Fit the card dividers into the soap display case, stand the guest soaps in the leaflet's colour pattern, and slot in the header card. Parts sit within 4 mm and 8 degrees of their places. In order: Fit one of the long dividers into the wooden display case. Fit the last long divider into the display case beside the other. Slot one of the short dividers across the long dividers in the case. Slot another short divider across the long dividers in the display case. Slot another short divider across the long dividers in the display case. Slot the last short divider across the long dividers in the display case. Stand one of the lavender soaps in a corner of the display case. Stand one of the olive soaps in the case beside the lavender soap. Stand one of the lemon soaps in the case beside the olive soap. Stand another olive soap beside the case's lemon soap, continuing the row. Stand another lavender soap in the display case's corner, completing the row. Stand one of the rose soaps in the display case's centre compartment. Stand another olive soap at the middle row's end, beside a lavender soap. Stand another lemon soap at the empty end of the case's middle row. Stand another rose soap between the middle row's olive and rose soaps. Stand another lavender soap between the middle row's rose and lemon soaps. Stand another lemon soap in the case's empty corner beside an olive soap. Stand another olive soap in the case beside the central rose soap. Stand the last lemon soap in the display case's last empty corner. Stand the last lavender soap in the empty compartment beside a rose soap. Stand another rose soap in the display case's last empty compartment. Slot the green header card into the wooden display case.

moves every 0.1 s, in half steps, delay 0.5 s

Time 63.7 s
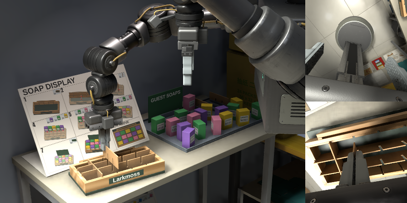C521 R460680622500600500588500548002e502586658 L521598556500600500512500599110e501516498

R494500508504502500500
hold
R499504502502500501500
R500508500
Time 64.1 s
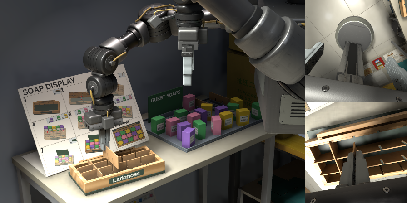C521 R460680622500600500588500548002e502586658 L521598556500600500512500599110e501516498

R502512501
R500512500
R500512500
R500512500
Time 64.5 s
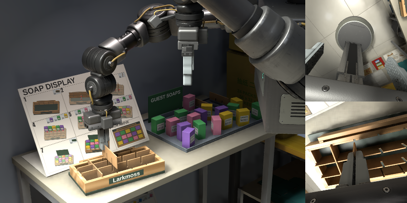C521 R459680623500600502588499547002e502586657 L521598556500600500512500599110e501516498

R500512500
R500512500
R500512500
R500514500
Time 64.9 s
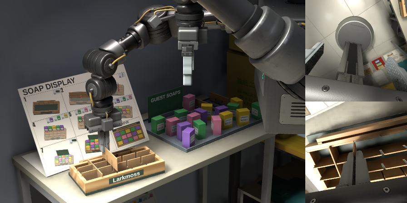C521 R459683623499600502588500547002e502588657 L521598556500600500512500599110e501516498

R500514500
R501514498
R501512498
R500512500
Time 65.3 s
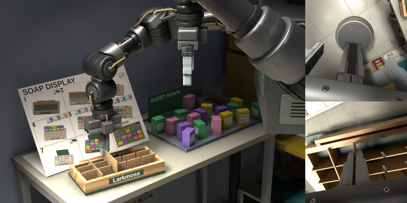C521 R459685623499600502588500547002e502589657 L521598556500600500512500599110e501516498

R499512502
R500512500
R500512500
R500512500
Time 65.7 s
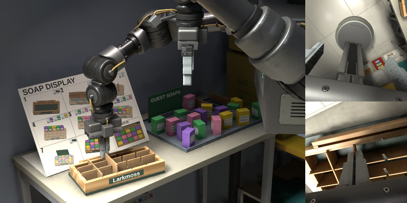C521 R459688623499600502588500547002e502591656 L521598556500600500512500599110e501516498

R500512500
R500510500
hold
hold
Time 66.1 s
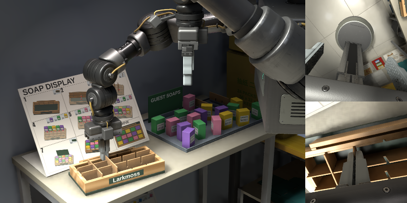C521 R459690623499600502588500547002e502593655 L521598556500600500512500599110e501516498

hold
R500502500500500500518
hold
hold
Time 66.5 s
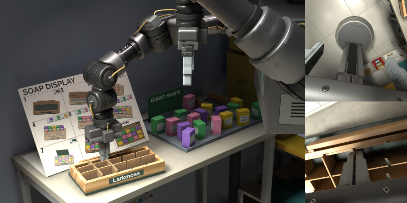C521 R459692623500600501588500547002e502594655 L521598556500600500512500599110e501516498

hold
R502490501
R502476501
R503454504
R506434507
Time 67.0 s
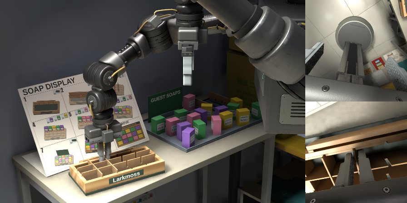C521 R459692623500600501588500547017e502594655 L521598556500600500512500599110e501516498

R520426523
R540434546
R563454574e543462597
R580476597499498497500e560474612
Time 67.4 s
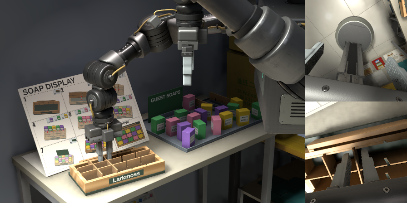C521 R459691623500600502588500547020e502593655 L521598556500600500512500599110e501516498

R593492612499496497500e574484619
R596502616499494497500e585490615
R596508616
R594508615500496500500
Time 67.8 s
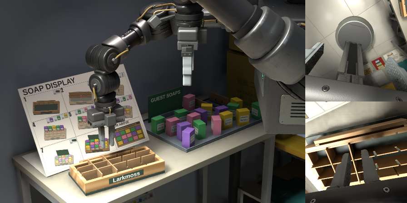C521 R462678627499600502588500547020e505585664 L521599556500600500512500599110e501516498

R596510616500496500500
R593508617500494500500
R593508617
R590508618499496497500
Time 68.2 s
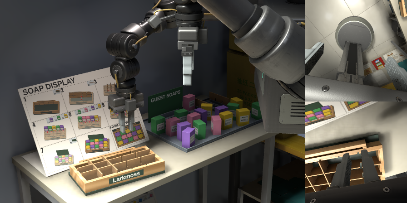C521 R481675650499600501587500550020e522581691 L521598556500600500512500599110e501515498

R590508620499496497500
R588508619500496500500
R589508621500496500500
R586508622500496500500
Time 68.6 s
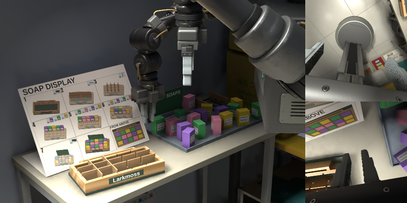C521 R499677673499600501585500553020e545581708 L521598556500600500512500599110e501515498

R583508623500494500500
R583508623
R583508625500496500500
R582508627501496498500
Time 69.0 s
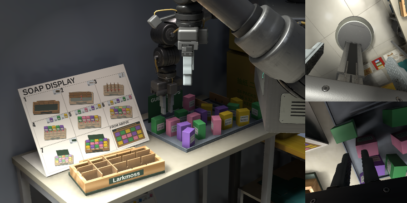C521 R514678693500600501584500555020e562581716 L521598556500600500512500599110e501515498

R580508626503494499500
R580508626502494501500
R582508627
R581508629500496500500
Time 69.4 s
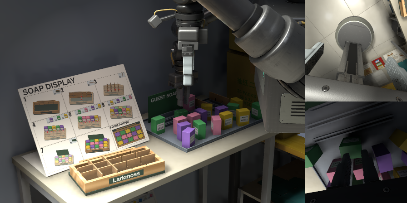C521 R532680719500600500582500557020e587580720 L521598556500600500512500599110e501515498

R575510622501496498500
R570514615
R553518589503498499500
R536520559503498499500
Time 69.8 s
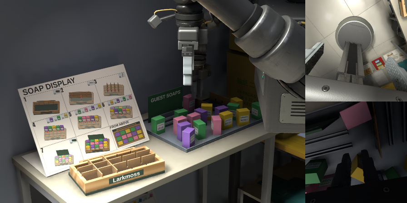C521 R545682741500600500580500560020e594579720 L521598556500600500512500599110e501515498

R517518530
R506510511
hold
hold
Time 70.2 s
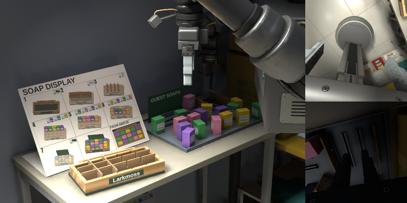C521 R560684764500600499579501561020e591582720 L521598556500600500512500599110e501515498

R496512498
R495524497
R495534497
R498534499
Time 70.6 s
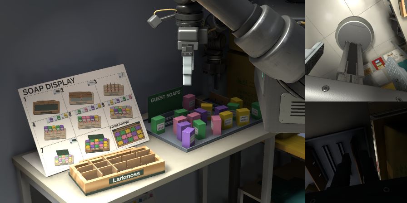C521 R565687772500600500578500562020e585586720 L521598556500600500512500599110e501515498

R500524500
hold
hold
hold
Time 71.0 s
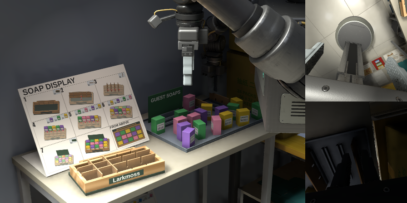C521 R564690772500600500578500562020e584588720 L521598556500600500512500599110e501515498

hold
hold
R498498499
hold
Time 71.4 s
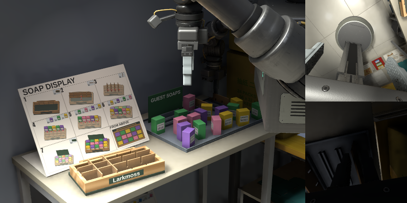C521 R564694772500600500579500562020e582591719 L521598556500600500512500599110e501515498

R500498500
hold
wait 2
R500498500500500500480
hold
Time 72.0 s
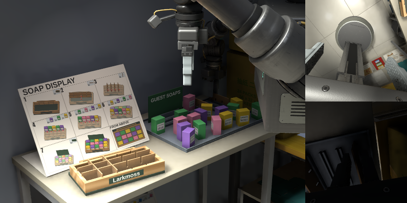C521 R564694772500600500579500562020e582591719 L521598556500600500512500599110e501515498

hold
hold
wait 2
R500494500
R500484500
